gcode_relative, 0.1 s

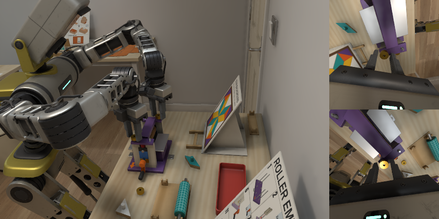R 350 -115 943, 1 0 -100, 79 -61 1, 34. L 422 16 943, -1 0 -100, -79 61 0, 34. Base. Camera 535 -863 1456, -9 87 -49, 100 5 -8

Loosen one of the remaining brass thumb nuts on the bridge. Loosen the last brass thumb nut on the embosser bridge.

T1 G91 G1 X-0.2 Y-0.1 Z-0.8 A-0.1 B-0.4 C-12.8 S33.6
T2 G91 G1 X-0.1 Y0.0 Z0.0 A0.0 B-0.4 C-12.7 S33.8
